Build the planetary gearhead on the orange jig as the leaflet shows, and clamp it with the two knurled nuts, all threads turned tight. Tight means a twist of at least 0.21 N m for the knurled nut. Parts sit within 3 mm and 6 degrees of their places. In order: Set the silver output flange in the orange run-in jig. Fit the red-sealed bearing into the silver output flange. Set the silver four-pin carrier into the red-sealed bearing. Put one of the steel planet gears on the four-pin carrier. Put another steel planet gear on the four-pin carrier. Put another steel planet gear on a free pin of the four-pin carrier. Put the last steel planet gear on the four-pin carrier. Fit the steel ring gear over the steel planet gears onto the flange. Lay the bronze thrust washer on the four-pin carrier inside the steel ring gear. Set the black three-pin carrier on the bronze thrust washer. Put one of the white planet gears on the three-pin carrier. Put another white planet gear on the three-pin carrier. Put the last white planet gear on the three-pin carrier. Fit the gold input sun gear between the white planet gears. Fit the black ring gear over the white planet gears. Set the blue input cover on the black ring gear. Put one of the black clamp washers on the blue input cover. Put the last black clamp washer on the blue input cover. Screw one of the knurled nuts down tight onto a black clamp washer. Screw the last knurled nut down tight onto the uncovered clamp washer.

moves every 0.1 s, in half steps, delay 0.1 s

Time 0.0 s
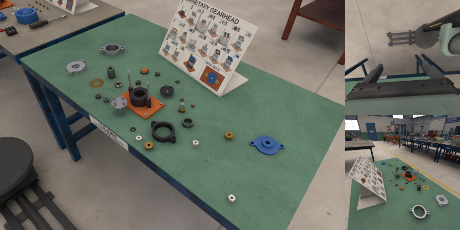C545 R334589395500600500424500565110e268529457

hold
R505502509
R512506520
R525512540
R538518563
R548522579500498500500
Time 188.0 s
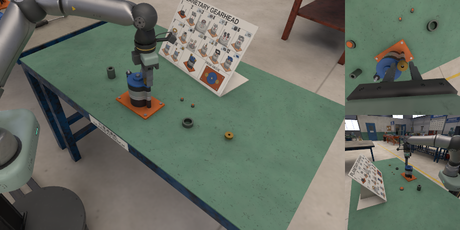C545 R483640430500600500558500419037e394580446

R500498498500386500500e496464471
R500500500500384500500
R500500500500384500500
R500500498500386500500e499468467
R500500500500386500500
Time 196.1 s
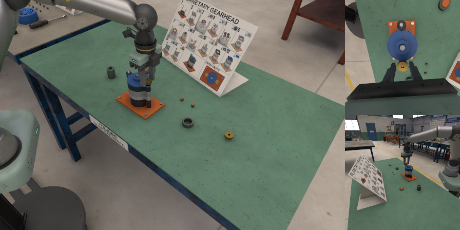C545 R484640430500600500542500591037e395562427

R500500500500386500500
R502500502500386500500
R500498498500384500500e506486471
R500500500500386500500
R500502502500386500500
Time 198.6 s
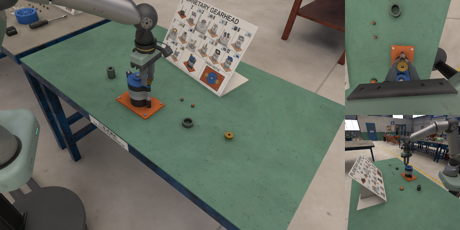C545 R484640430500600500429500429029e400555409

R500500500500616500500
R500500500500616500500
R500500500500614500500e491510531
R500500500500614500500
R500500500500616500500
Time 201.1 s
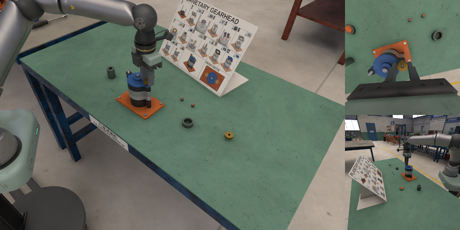C545 R484640430500600500562500421029e394579446

R500500500500546500500
R500500500500588500500e505532523
R500500500500608500500
R500500500500602500500
R500500500500564500500
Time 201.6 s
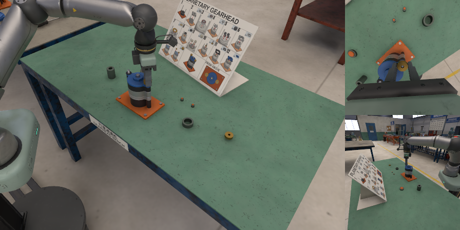C545 R484640430501600500502500400030e395586450

R500500500500524500500
hold
hold
R500500500500500502510
R500500500500500502508
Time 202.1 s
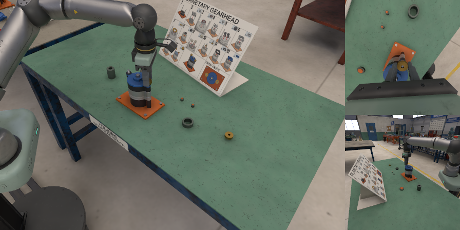C545 R484640430500600500483500401031e396587451

hold
hold
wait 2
R500486500
R502470498500496498500e501494496
R509462493500474498500
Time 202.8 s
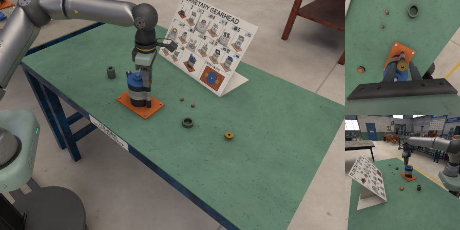C545 R484639430500600500483500401037e396586450

R517464493500448498500
R522476489501428496500
R520490491501412494500e508472475
R519496493501406494500e508474473
R519498493503406496500e511472469
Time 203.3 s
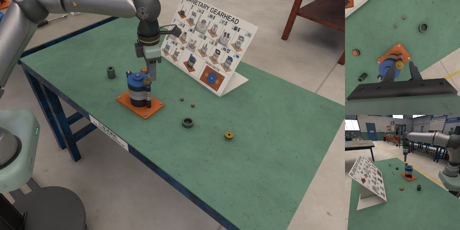C545 R488632428503600501544500410037e398578443

R517502493505408497500e513472468
R517504493505406497500e515474466
R515504494505406497500e520478463
R515504494506406499500e524484463
R513504492506406499500e530490464
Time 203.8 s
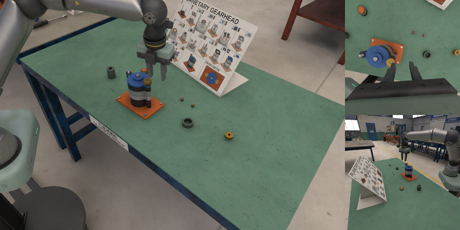C545 R493633426502600508598500478037e403572433

R515506492506406499500e532492464
R513506492504406501500e535498467
R513506492504406503500e537504471
R513506492503406505500e538510473
R514508490503406505500e536512475
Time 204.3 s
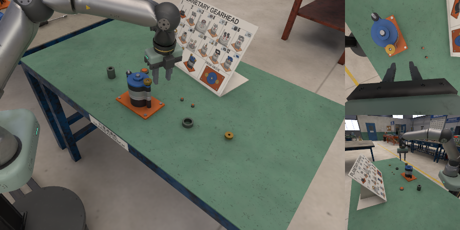C545 R497634424492599510577500563037e413572424

R512508490503406505500e534516477
R512508488503406505500e533518481
R514506488501408504500e531518484
R516506488501406506500e526518488
R516508488499406506500e523518493
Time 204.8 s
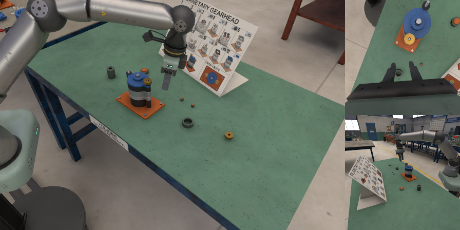C545 R501636421482598500498500600037e422577419

R516508486499406504500e515514496
R516508486497406504500e509508497
R518508487495406503500e502502500
R520506489495406503500e495496503
R520506489495408503500
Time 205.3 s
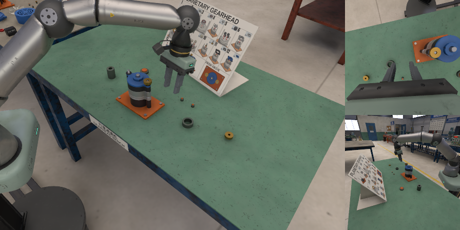C545 R505638417486597482420500560037e423579419

R520506489494406501500
R522506489494406499500
R522506491496406499500
R524508491496406499500
R523506493494406497500e474466484
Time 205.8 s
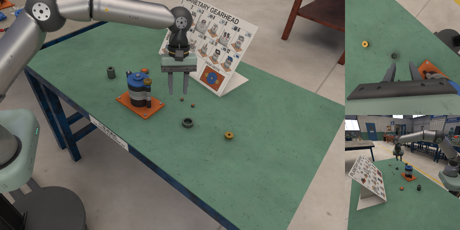C545 R511640414507596473403500475037e418571416

R523504495495406495509e475466478
R521506497497406495500e481464465
R521506493497406495500
R525508494499408496500
R534512491499416496500
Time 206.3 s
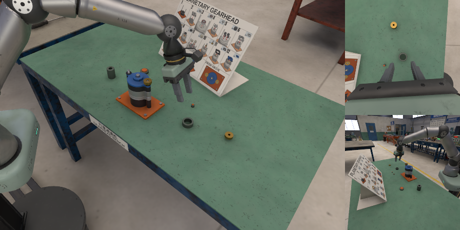C545 R517642412528595484451500413046e414564409

R552522479499450496500
R570532468500484498500
R583538460e573560471
R588538453e578572467
R588540451e577582471
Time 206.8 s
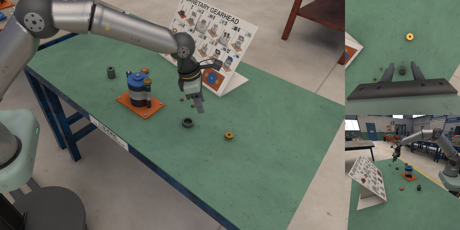C545 R533648406534594496490500401046e426570398

R586544456e575592475
R572548466
R552550480
R530540490
R515528496
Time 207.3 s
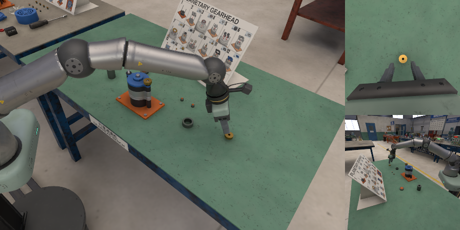C545 R554662395534594496489500401046e445596391

R506514499
R504508499
R502502500
hold
hold
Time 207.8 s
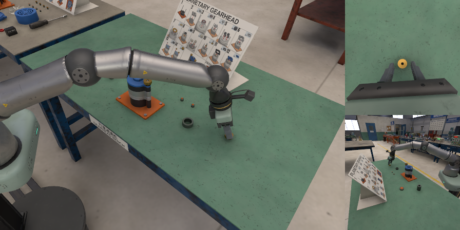C545 R556665395534594496489500401046e446598391

hold
R504510501
R506520499
R508526499
R508520499
R504512501
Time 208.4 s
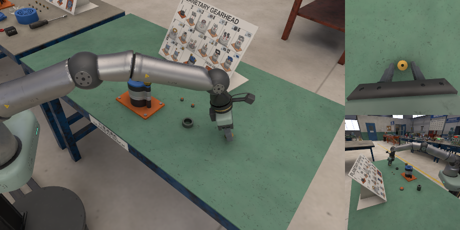C545 R557669395534594496489500401046e447601390

hold
hold
R500500500500500500469
hold
hold
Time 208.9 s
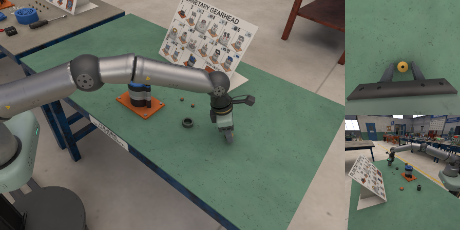C545 R557670395534594496489500401030e448603390

hold
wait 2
R500486500
R498468502
R482446509500498500500
R467430519
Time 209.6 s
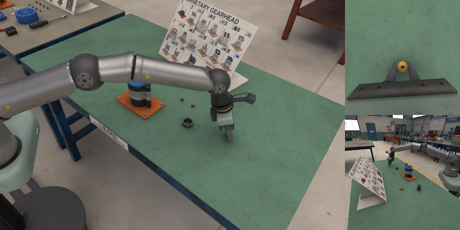C545 R557666395534594496489500401029e446598391

R447426528500494500500
R434436537500492502500
R423444543500492502500
R418452544500490502500e434414494
R416458546500488500500e433422488
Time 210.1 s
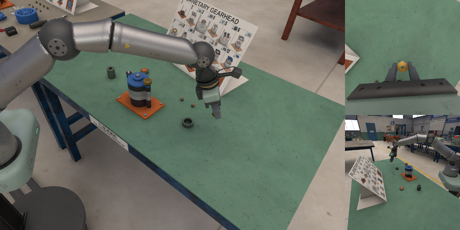C545 R540648405534594498496500400029e430573393

R416462548500490500500e432432498
R415466552500490502500e432440506
R414466548500490502500
R414466546500490502500
R414466548500490502500
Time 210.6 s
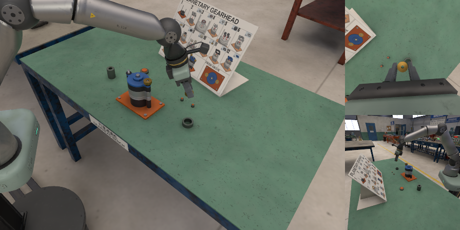C545 R516638418535594502506500400029e410556393

R416468548500490500500
R416468548500490500500
R414466548500490502500
R414466548500490502500
R414472550500490500500
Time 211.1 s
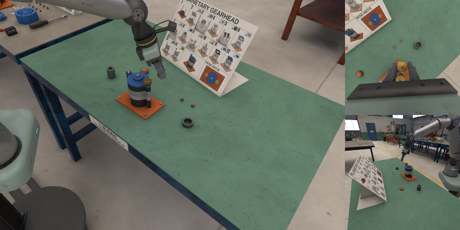C545 R492629432534594505516500401029e392547392

R412478549500490500500
R412490549500490502500
R418506546500492502500
R438526533
R460540522
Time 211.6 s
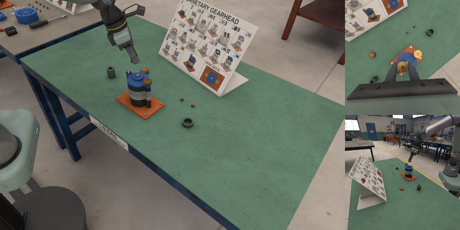C545 R469626445534594508524499403029e379543390

R482536511
R495524503
R500514500
R500508500
hold
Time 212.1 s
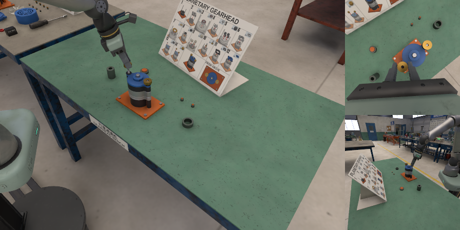C545 R466634447533594508524500403029e380543391

hold
hold
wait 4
R500506500
R500512500
R500514500
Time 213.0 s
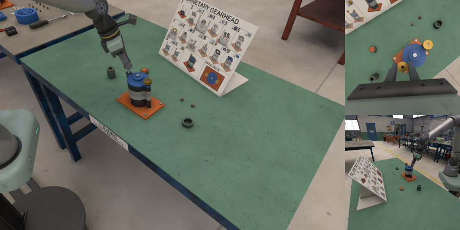C545 R466635447533594508524500403029e381543392

R500514500
R500514500
R500514500
R500508500
hold
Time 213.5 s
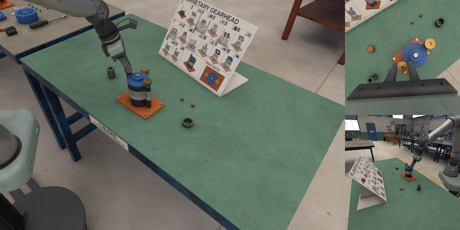C545 R466638447534594508524500403029e382544392

hold
R500506500500500500511
hold
hold
hold
R500498500499500510500
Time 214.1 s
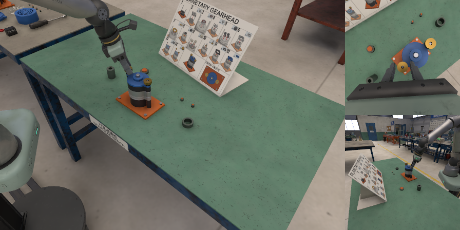C545 R466639447534594508524500403040e382544392

R500498500494500529500
R498500500490500541500
R494502499489500545500
R494502499491500535500
R498502500
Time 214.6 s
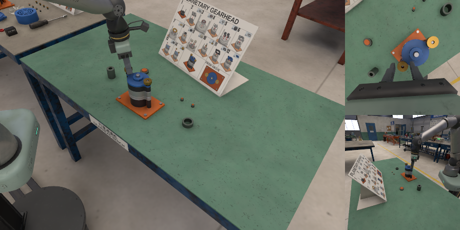C545 R465639447507600502524500403040e392548396

R498500500499500504500
hold
hold
hold
R498500500500500500460
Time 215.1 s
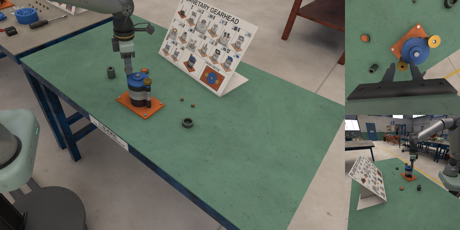C545 R465639446500600500524500403040e396549397

hold
hold
hold
R500500500500508500500
R500502500500548500500e492500511
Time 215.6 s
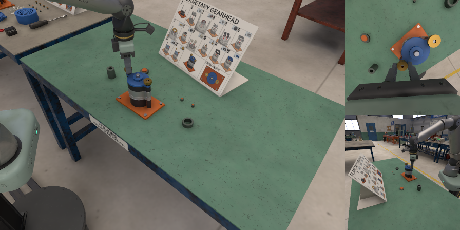C545 R465639446500600500522500402029e395549397

R500502500500592500500
R500504500500612500500
R500504500500616500500
R500504500500616500500
R500504500500616500500
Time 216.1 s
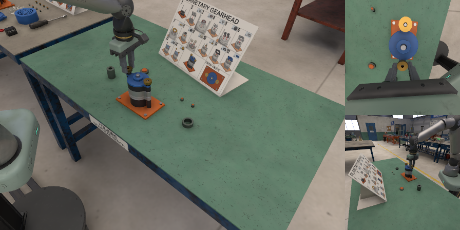C545 R465639447500600500429500429029e393549401

R500504500500616500500
R500504500500616500500
R500504498500616500500e489502521
R500504498500616500500
R500504500498616500500
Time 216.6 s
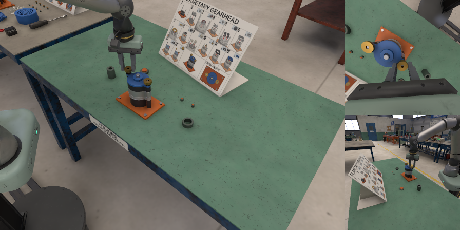C545 R465639447500600500402500521029e391549404

R500504500498616500500
R500504500500616500500
R500504500500616500500
R500504500500614500500
R500504500500616500500
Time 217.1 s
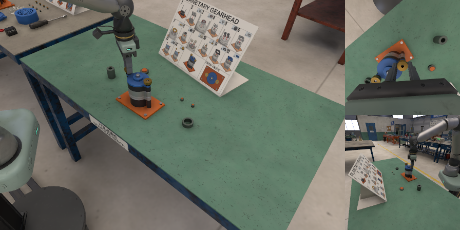C545 R465639447500600500485500599029e388550409

R500504500500616500500e486506524
R500504500500616500500
R500504500500616500500
R500504500500616500500
R500504500500616500500
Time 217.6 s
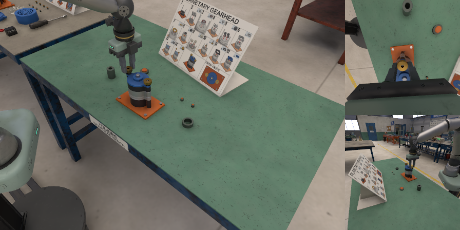C545 R465639446500600500582500558029e385552415

R500504500500616500500
R500504500500616500500e485512530
R500504500500616500500
R500504500500616500500
R500504500500616500500
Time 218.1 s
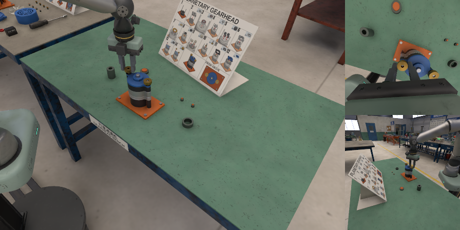C545 R465639446500600500588500453029e381554422

R500504500500616500500
R500504500500610500500e482526550
R500504500500582500500e482532554
R500504500498552500500e487532549
R500504498498538502500e486548565
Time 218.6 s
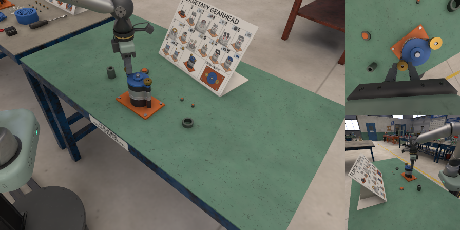C545 R465639447500600500522500402029e377561434

R500504498500536502500e483576588
R500504498498536500500e486602603
R501504496498536500500e496630605
R500504498498526498500e506616580
R500502500e504564539
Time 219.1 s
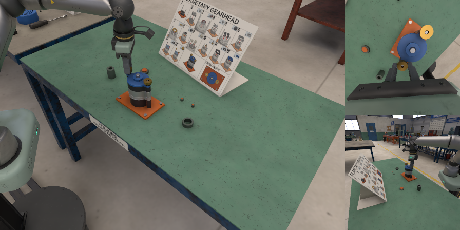C545 R465639447500600501490501400029e375587458

R500502500498502500500e502522512
hold
hold
R500504500500500500510
R500504500500500500508
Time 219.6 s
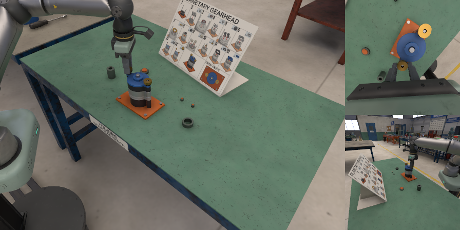C545 R465639447500600501489501401029e375590459

hold
hold
R500498498498474500500
R502498500498426500500
R500500500500394500500e497462477
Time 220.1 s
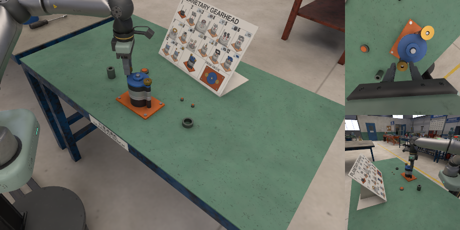C545 R465640447500600500515500401037e375587458

R500500500500386500500
R500500500500384500500
R500498500500384500500e501458470
R500500498500386500500
R500500500500386500500
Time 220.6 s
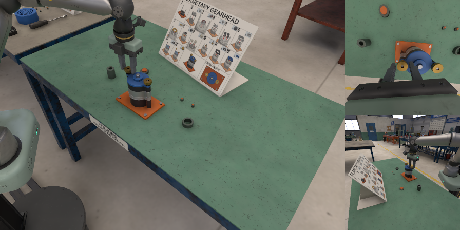C545 R465640447500600500591500459037e374577451

R500500500500384500500e503460464
R500500502500384500500
R500500500500386500500
R500498498500386500500e510464459
R500500500500384500500
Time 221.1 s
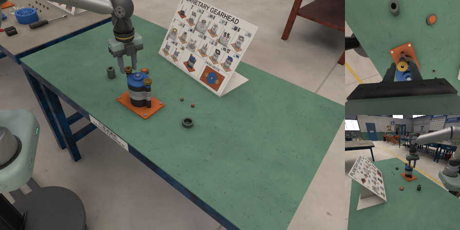C545 R465640446500600500570500571037e376564438

R500500500500386500500e512472461
R500498498500386500500
R500500502500386500500
R500500500500384500500e514478464
R500500500500384500500
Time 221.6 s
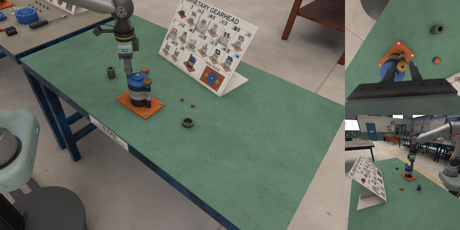C545 R465640446500600500468500595037e380557427

R500500500500386500500
R500498500500386500500e513486470
R500500500500386500500
R500500500500384500500
R500500498500384500500
